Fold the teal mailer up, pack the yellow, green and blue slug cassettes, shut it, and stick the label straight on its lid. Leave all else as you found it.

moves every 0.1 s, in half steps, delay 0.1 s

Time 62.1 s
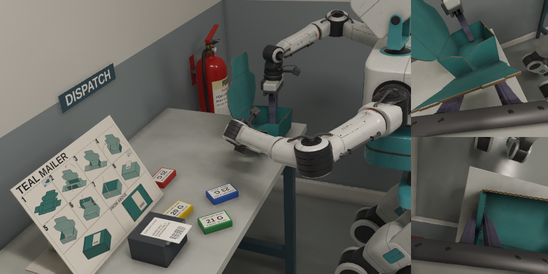C528 R548721689497600495465495406016e615642729 L525711627522562575586524455066e553659516

hold
hold
hold
hold
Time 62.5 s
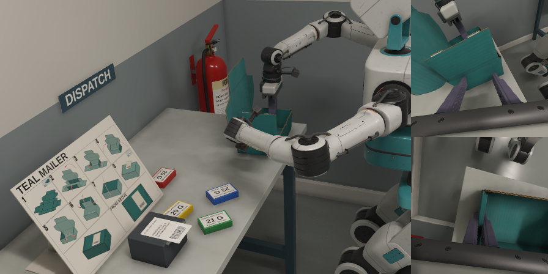C528 R548722686499600499466498406009e612641725 L528710630526560575584525451067e552659517

hold
L501498498501504504500
L499486496507524530500
L499474496513546557500
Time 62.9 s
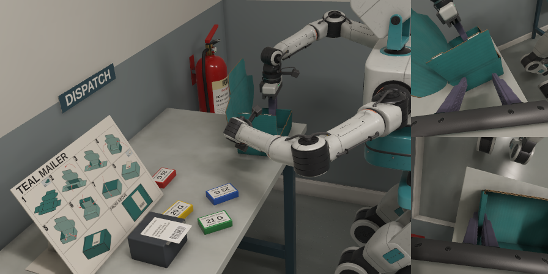C528 R548722686500600500467500406009e611641725 L528710630527561575581529448067e552659518

L503472503515558570500
L510476514512562571500
L513486525506558565500
L510498533500552557500
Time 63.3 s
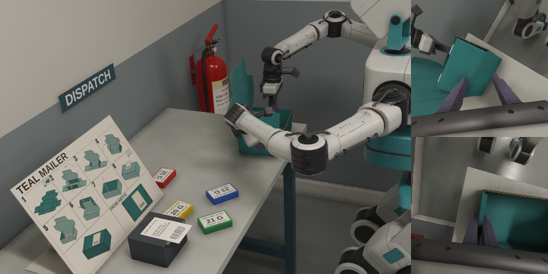C528 R548722686499600499468499405009e612641725 L528704631524567570529564428066e551659519

L509508530489546547500
Re497500497 L507512523476540541496e466470560
L503518518470532534500
L499520515470524528484
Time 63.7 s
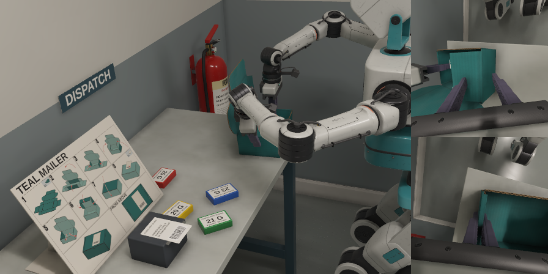C528 R549722686501600500467501406009e611641725 L529705636519582554482557420066e545655528

L500520513473514518500
L501520509473504512488
L501522504469500511500
L502526501465500512495
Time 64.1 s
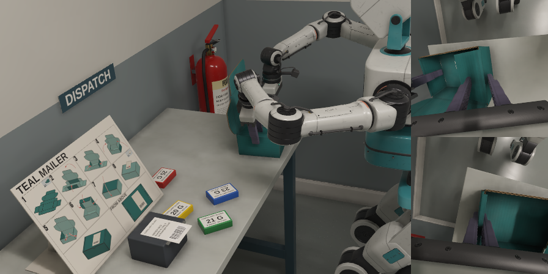C528 R548722686501600500467500406009e611641725 L529709639511593534468536412043e540650541

L501532496462500513500
L500536494465500512500
L497536491469498511500
L496534488472498510500e499488554
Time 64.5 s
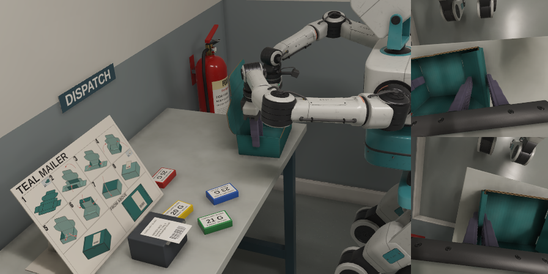C528 R548722686501600500467500406009e611641725 L529714638503600508466509406038e537645556

L495534484477498507500
L493530483481500506470
R499500502501502503500 L496518488
R499500502
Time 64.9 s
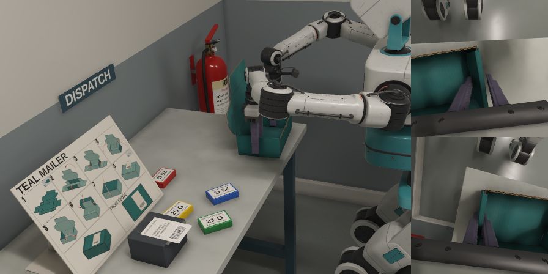C528 R548722686500600500467500406009e611641725 L528720636497600493466493406038e537644566

hold
hold
L501510496491500503500
L503508499492500504500
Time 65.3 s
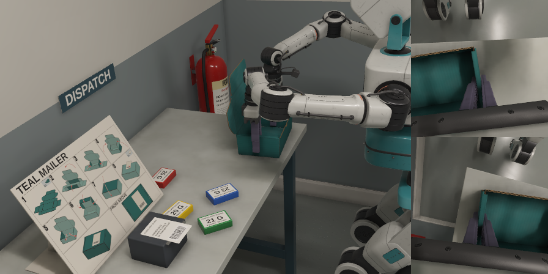C528 R548722686500600500466500406009e611641725 L528720635498600495467495406011e537644564

L502506501502500501500
L502504501509500497500
L502502501507500498500
hold
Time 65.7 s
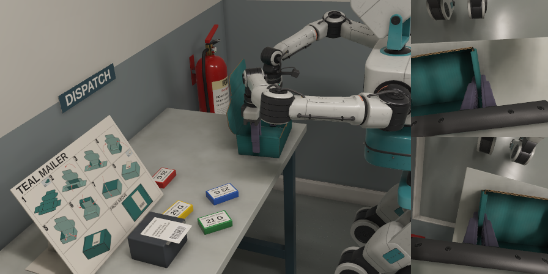C528 R548722686500600500467500406009e611641725 L528720635500600500467500406009e537645561

L502502501
hold
R500500500500500500517
hold
hold
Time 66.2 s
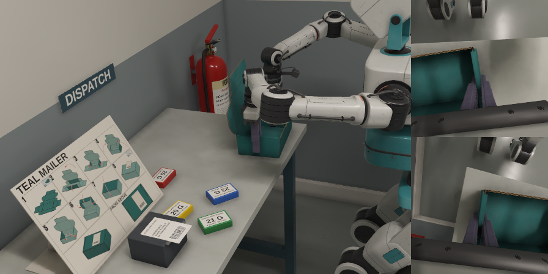C528 R548722686500600500467500406009e611641725 L528720635500600500467500406009e537645561

hold
R499494502
R497468501
R496436501
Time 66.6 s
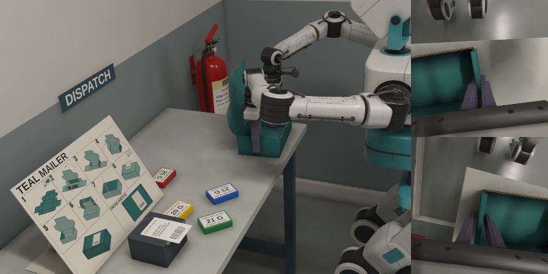C528 R548721686500600500467500406026e611641725 L528720635500600500467500406009e537645561

R494412500500502500500
R496406492496510501500e509458492
R509432465478534503500e523472512
R522464440463558503474e538494533
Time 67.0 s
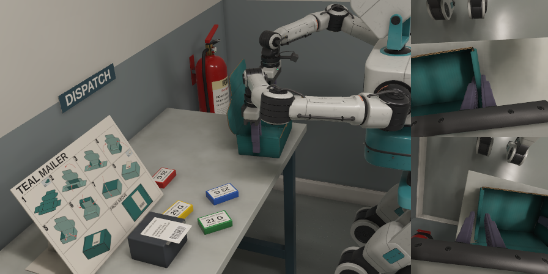C528 R547704686499600499464498407026e613634724 L528720635500600500467500406009e537645561

R520486427454570498500e532514536
R508494423449570488500e522524528
R494498422445568480500
R485498424445566474500
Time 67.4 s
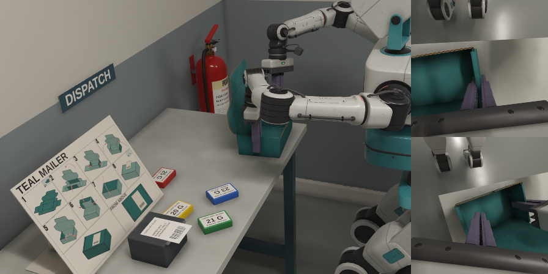C528 R551699671494595469425475439000e619635730 L528720635500600500467500406009e537645561

R480500426444564471500
R476498425444564473500
R476496425444564471500
R473498428448562472500
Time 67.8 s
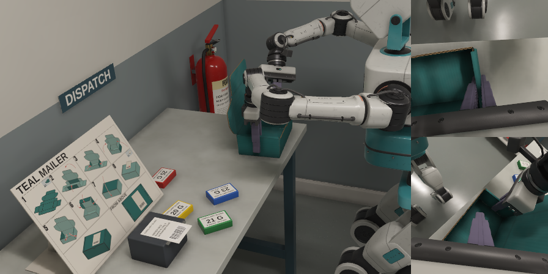C528 R547699654488576437402479494000e620645734 L528720635500600500467500406009e537645561

R470506423460546481500e492524498
R472512419476528490500
R476514433489512496500
R485514457496504499500
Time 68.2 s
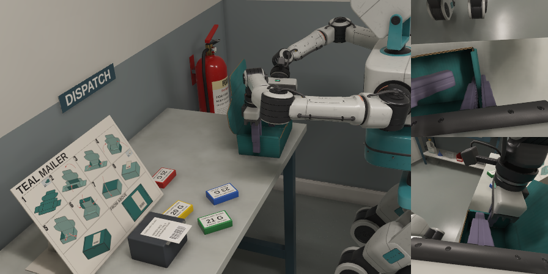C528 R540699637473558423405499532000e618650733 L528720635500600500467500406009e537645561

R492508480
hold
hold
hold
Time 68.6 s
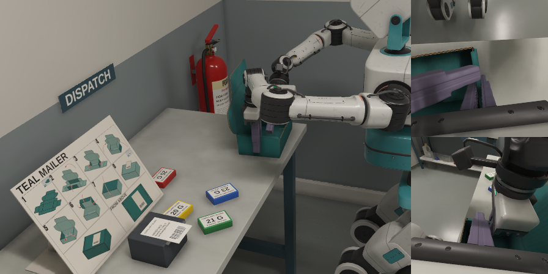C528 R538701631472557423406500534000e615651730 L528720635500600500467500406009e537645561

R501508503
R501516503
R501522503 L500508500
R499526502 L499514502
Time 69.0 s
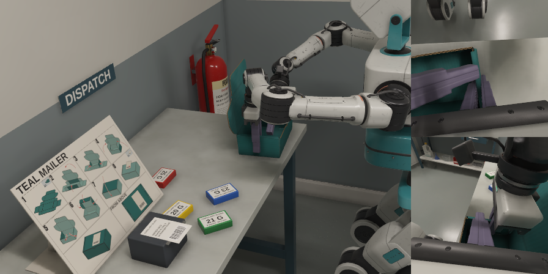C528 R539703631472557423406500534000e615652730 L528720635500600500467500406009e537645561

R499528502 L501516503
R499528502 L501516504
R499532502 L502514507
R500536500 L502512507501500498504
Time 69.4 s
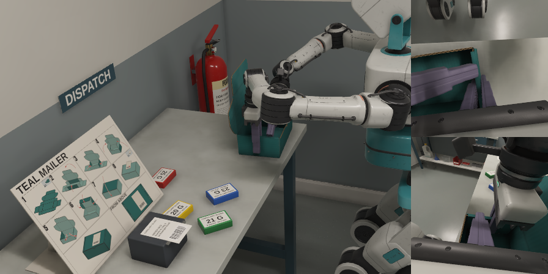C528 R539705632472556422406499534000e615655731 L528721635499600500467500406010e537645561

hold
L502510507501502498506
R499528497
L501504504500500500500
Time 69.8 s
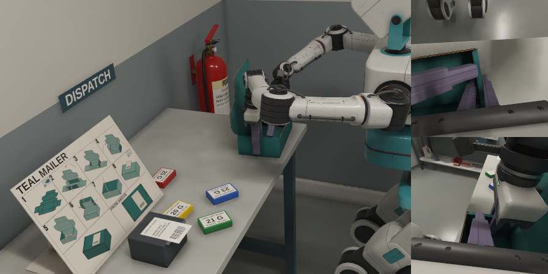C528 R539707632472555421406500534000e616657731 L528722635500600500466500406016e537646561

hold
hold
L498502499
hold
hold
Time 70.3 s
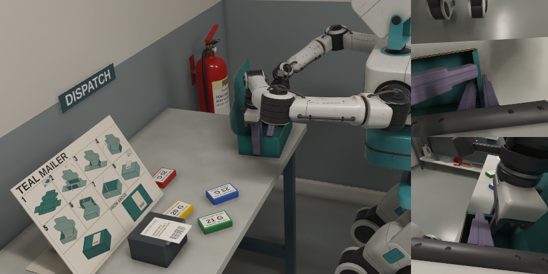C528 R539707632472555422406500534000e616657731 L528722635500600500466500406016e537646561

hold
L498502499
hold
hold
hold
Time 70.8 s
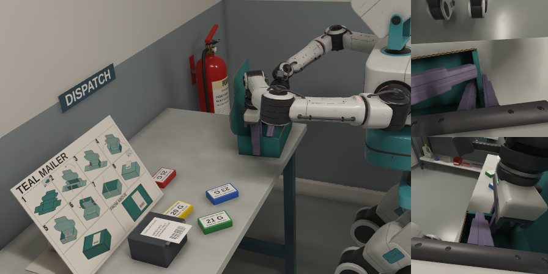C528 R539707632472555422406500534000e616657731 L528722635500600500466500406016e537646561

R501514498 L499502502500500500510
R501488498
R503458503508496501500 L499500502
R513446538520482509500
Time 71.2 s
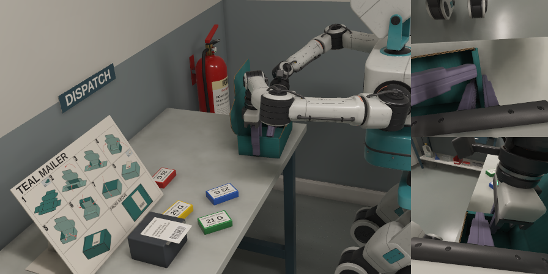C528 R539705632473557422406500533000e615656731 L528722635500600500466500406016e537646561

R527460578535468516500 L500494500
R533476604544460521500 L501478503
R535484612549454522500e531452514 L501456503
R535486617551452523500e529450509 L500436500
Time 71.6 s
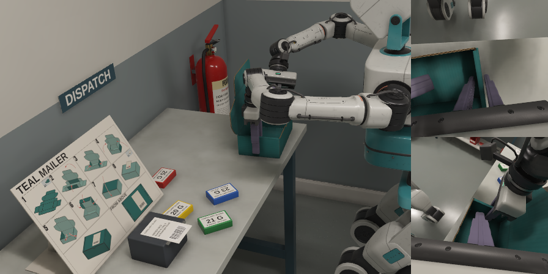C528 R544697650481573434402482507000e620646733 L528719635500600500466500406026e537645561

R534486614549454522500e532456511 L499430497
R529488598540462519500 L499438497
R523492573531470514500 L499454497
R510496539519482506500 L501474498
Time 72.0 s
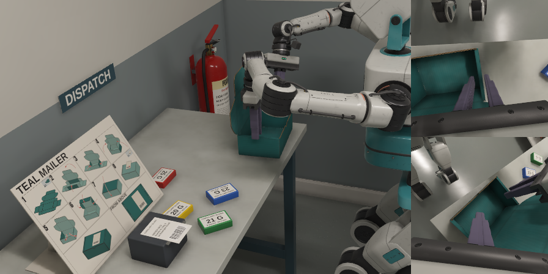C528 R551694672485589456410470470000e627637736 L528705635500600500466500406026e538639560

R502500513
L500502500
hold
hold
hold
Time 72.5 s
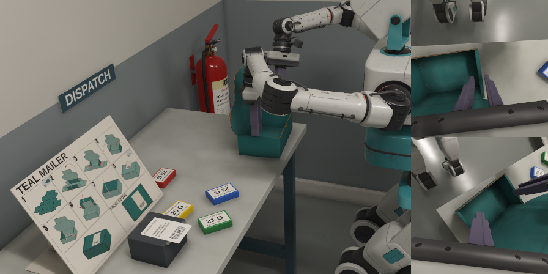C528 R552694676486591460412470463000e628636737 L528702635500600500466500406026e539638560

R499508508513488498500
R498518518531474495500
R496526524542462493500
R496530530549456491500
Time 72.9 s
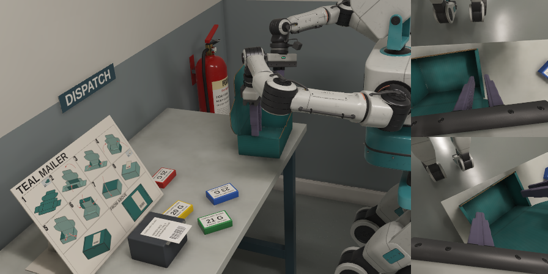C528 R551697678493596473417479448000e624634733 L528703635500600500466500406026e539638560

R496530530547460492500
R496528526540466494500e462482454
R497526516524480497500e478490472
R499524504509494499500
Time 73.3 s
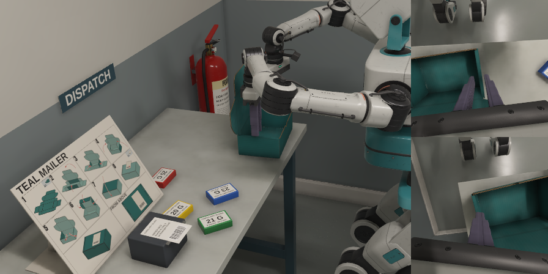C528 R551703684502600504435504424000e614630722 L528703635500600500466500406026e539638560

R500522500
R500520500
R500520500
R502522501
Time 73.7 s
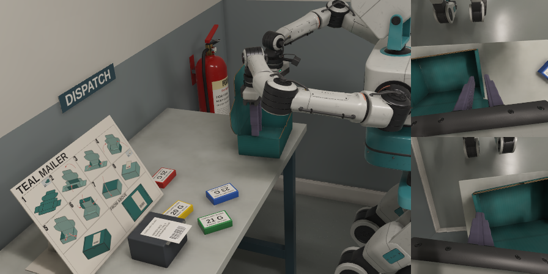C528 R550706684501600505436505423000e612631721 L528702635499600500466500406026e539638560

R501522503
R501522503
hold
hold
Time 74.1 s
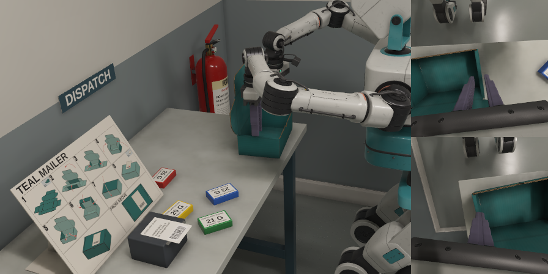C528 R550706684501600505436505423000e612631721 L528702635499600500466500406026e539638560

hold
L494486494500498500540
L484474478500492500540
L461482439500474500540
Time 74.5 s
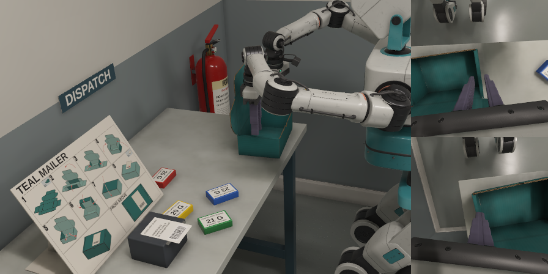C528 R550706684501600505436505423000e612631721 L528700633499600501468500405026e539637560

L440500400499460497540
L432512387499456497540e516508413
L433518390500456500540
L436516395500458500522
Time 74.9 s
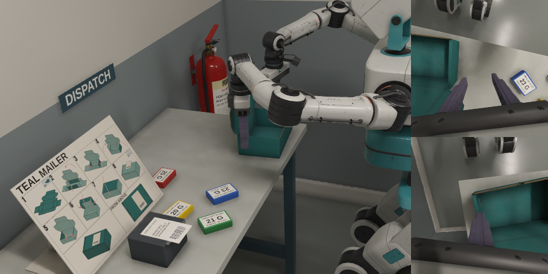C528 R550706684501600505436505423000e612631721 L515700612500600500496500400075e541638545

L436516393498458499500
L436516393498458499500
L439516398497458501500
L448514416497466501500
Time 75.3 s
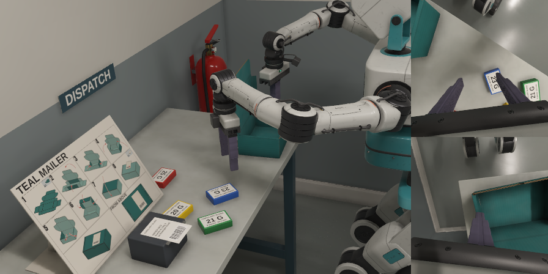C528 R550706684501600505436505423000e612631721 L502704588500600501529501404086e546642530

L462510437500476500500e511502478
L479504468500486500500
L492500491
hold
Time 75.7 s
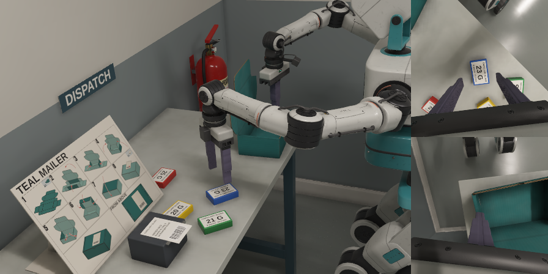C528 R550706684501600505436505423000e612631721 L495705577500600501544501410086e548644524

hold
hold
L497502503
L496502505
hold
